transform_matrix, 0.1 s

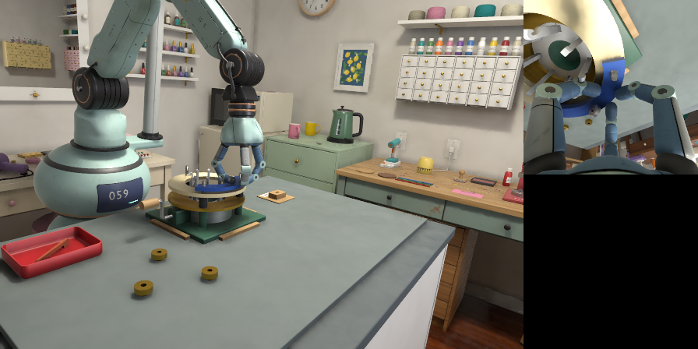R 527 30 108, 10 -4 -99, 93 35 8, 22, tips 0 -24 133, 12 8 132, -16 10 131. Base. Camera 1036 -553 334, -59 76 -25, 78 63 7
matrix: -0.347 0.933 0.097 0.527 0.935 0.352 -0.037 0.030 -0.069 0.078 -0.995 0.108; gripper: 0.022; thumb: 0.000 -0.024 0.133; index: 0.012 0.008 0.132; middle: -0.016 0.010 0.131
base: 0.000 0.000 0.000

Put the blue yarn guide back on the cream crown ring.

matrix: -0.347 0.933 0.098 0.527 0.935 0.352 -0.038 0.030 -0.070 0.078 -0.994 0.105; gripper: 0.007; thumb: 0.000 -0.017 0.129; index: 0.010 0.002 0.130; middle: -0.014 0.007 0.129
